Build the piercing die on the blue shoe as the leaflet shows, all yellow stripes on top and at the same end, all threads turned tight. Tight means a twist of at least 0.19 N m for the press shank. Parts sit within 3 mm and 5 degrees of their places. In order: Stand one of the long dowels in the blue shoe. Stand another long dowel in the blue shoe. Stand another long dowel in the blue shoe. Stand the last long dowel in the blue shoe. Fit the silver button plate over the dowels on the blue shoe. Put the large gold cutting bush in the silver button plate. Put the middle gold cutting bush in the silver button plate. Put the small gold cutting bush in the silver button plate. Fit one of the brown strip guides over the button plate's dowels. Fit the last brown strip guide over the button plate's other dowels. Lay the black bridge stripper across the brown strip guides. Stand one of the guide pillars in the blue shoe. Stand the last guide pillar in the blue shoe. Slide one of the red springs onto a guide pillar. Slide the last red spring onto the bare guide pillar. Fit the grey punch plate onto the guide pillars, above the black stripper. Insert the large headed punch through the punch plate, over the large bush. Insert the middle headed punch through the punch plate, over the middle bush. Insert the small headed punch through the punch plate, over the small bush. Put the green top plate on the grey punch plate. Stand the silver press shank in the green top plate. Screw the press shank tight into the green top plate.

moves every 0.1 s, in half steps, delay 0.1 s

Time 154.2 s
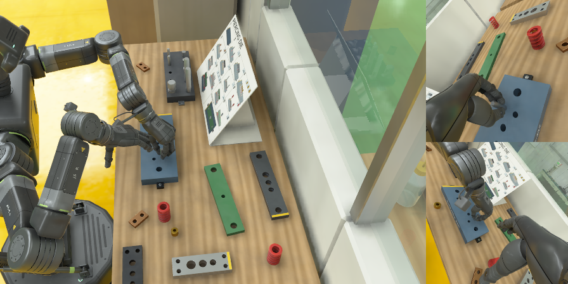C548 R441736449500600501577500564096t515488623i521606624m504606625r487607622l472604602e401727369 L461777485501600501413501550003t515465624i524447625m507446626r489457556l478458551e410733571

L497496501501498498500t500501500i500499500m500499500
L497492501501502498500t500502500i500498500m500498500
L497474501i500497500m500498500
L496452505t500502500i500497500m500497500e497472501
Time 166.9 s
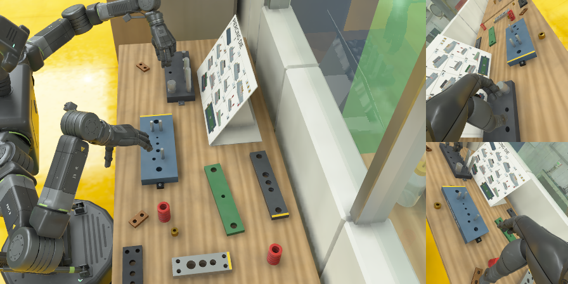C548 R441736449500600501577500564096t515488623i521606624m504606625r487607622l472604602e401727368 L454761596501600498442502582034t515477625i524429626m507428625r490460566l478461559e368735621

L505500625504448501500e477490511
L506506604502456501500
L505512582502466501500
L504520550502478501500
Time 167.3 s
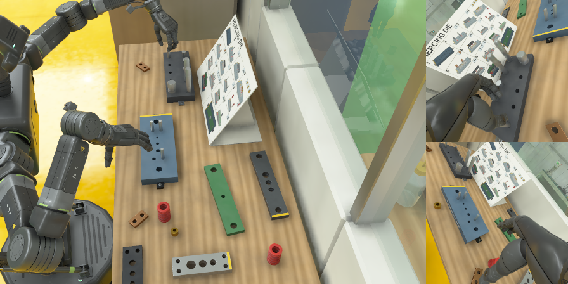C548 R441736449500600501577500564096t515488623i521606624m504606625r487607622l472604602e401727368 L456762620500600499418501557034t515477625i524429626m507428625r490460566l478461559e365734622

L501524528502486501500
L499518510
hold
hold
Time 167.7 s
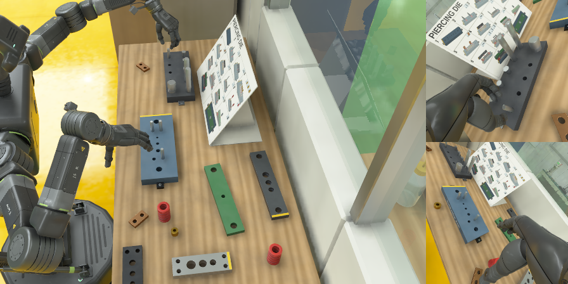C548 R441736449500600501577500564096t515488623i521606624m504606625r487607622l472604602e401727368 L456767625500600500413500550034t515477625i524429626m507428625r490460566l478461559e364736623

hold
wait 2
L499498497
L499498496
hold
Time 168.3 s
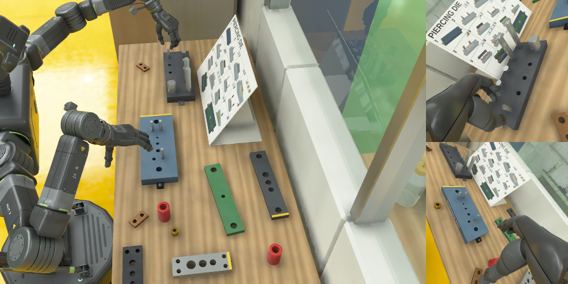C548 R441736449500600501577500564096t515488623i521606624m504606625r487607622l472604602e401727368 L456767625500600500414500550034t515477625i524429626m507428625r490460566l478461559e364736623

hold
hold
L500510500500498500500t500494500i500506500m500504500
L499524502m500505500
L499536502t500494500i500506500
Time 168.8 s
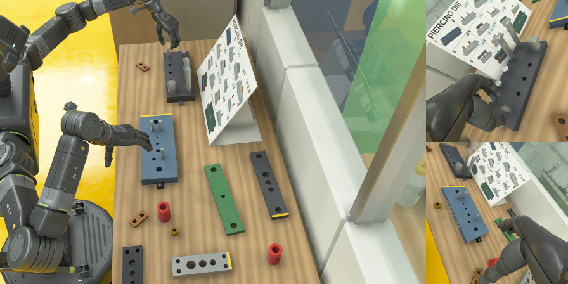C548 R441736449500600501577500564096t515488623i521606624m504606625r487607622l472604602e401727368 L457768625500600500413500550029t515475625i524431626m507430625r490460566l478461559e364737623

L497540501t500495500i500506500m500505500
L498536499t500495500i500506500m500505500
L498528499t500495500i500506500m500505500
L499516497t500495500i500507500m500505500
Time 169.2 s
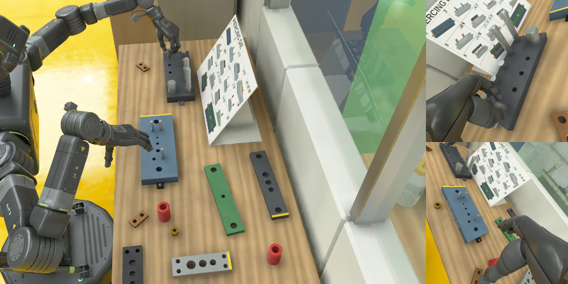C548 R441736449500600501577500564096t515488623i521606624m504606625r487607622l472604602e401727368 L457776625500600500413500549016t515468625i524439626m507436625r490460566l478461559e363740623

Lt500495500i500507500m500505500
Lt500494500i500507500m500505500
Lt500494499i499506499m500505500
Lt500500499i499502499m500505500
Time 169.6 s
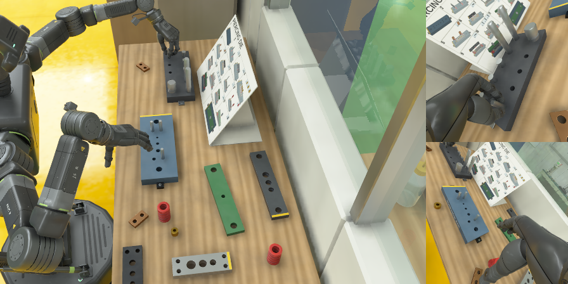C548 R441736449500600501577500564096t515488623i521606624m504606625r487607622l472604602e401727368 L457778625500600500413500549005t515464625i525446626m507442626r490460566l478461559e363740623

Lt500494498i499504499m499502499
Lt501489497i499505498m499503498r500500498l501500498
Lt502484495i498507498m499504497r500500497
Ll501500497
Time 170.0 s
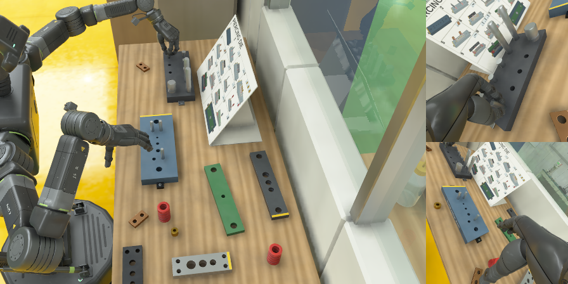C548 R441736449500600501577500564096t515488623i521606624m504606625r487607622l472604602e401727368 L457778625500600500413500549002t515463625i524448626m506443625r490460565l479461559e363740623

Lt501487496r500500497
Lt501488496m500506497r500500497l500500498
L500484500l500500498
L500460500r500500497l500500498
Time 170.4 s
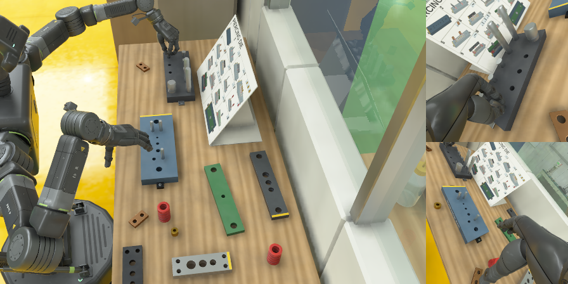C548 R441736449500600501577500564096t515488623i521606624m504606625r487607622l472604602e401727368 L456778625500600500413500549002t515462624i524448626m506442625r491460561l479461556e363740623

L496438482500506500500
L488430451500518500500r500500497l500499498e498470499
L483434416500528500500
L486442389500536500500
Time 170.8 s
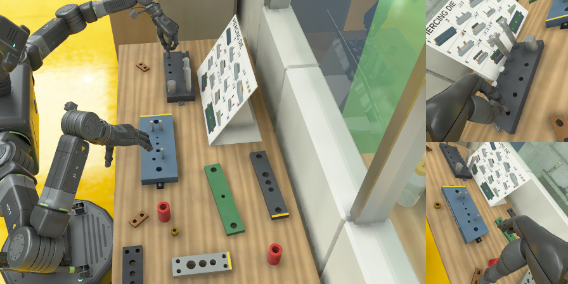C548 R441736449500600500577500564096t515488623i521606624m504606625r487607622l472604602e401727368 L455766619500600500417500556001t514462624i524448626m506442625r491460558l479460553e363735623

L492452372500542500500r499499499l500499498
L497460365500544500500
L499466364500544500500e547486476
L502466363498544499500i499505498r500498499l500499499e553484470
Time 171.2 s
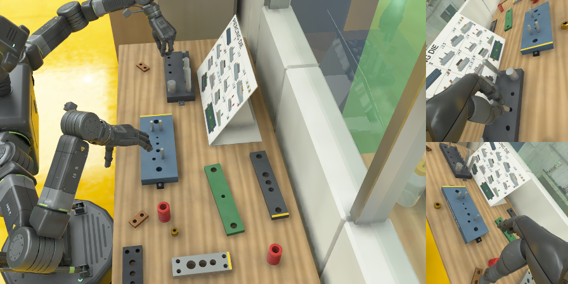C548 R441736449500600501577500564096t515488623i521606624m504606625r487607622l472604602e401727368 L454757593500600501437500577001t514462624i524448626m506442625r490459557l478459551e370733620

L502468363498544499500e562484463
L501474365499542502500e567488456
L501480365499542502500e567490449
L500484362498542499500e567492443
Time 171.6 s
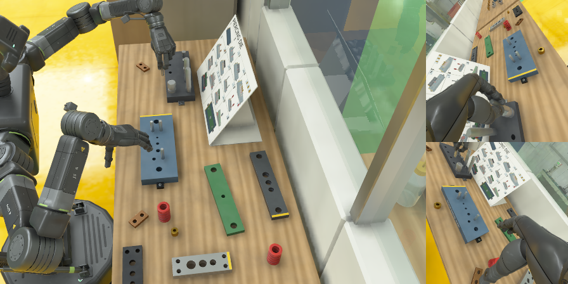C548 R441736449500600501577500564096t515488623i521606624m504606625r487607622l472604602e401727369 L455752565500600500463499593001t515462624i524449626m506442625r490458556l478458551e383730611

L497492363498542499500e567494437
L494502360500542500500e568498428
L496508363500542500500e566502422
L496512363498542499500e565502413
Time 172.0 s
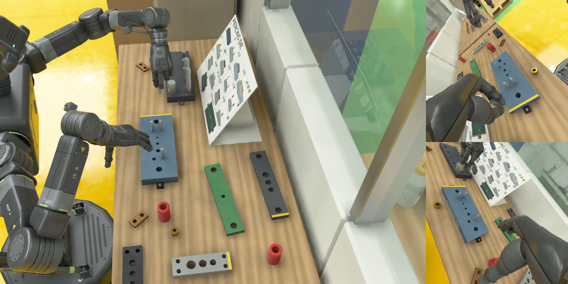C548 R441736449500600501577500564096t515488623i521606624m504606625r487607622l472604602e401727368 L455751536500600501493499600001t515462624i524449626m506442625r490458556l478458551e397729596

L494516366498542499500e561504405
L494520366498542499500e556504395
L494528368500542500500e551508385
L493538375501542498500e541512383
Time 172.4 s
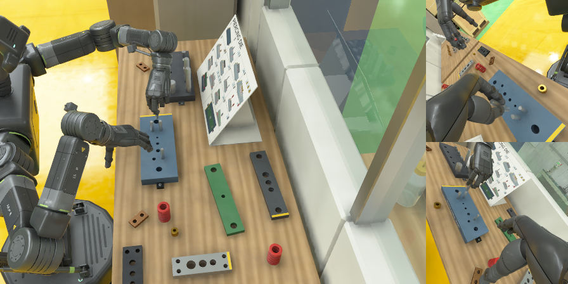C548 R441736449500600501577500564096t515488623i521606624m504606625r487607622l472604602e401727368 L455755508500600500523500597001t515462624i524449626m506442625r490458556l478458551e409730575

L494548392499538497500e531510394
L493548417498530499500e519500416
L495544443498520499500e510494442
L497536467498512499500e504492463
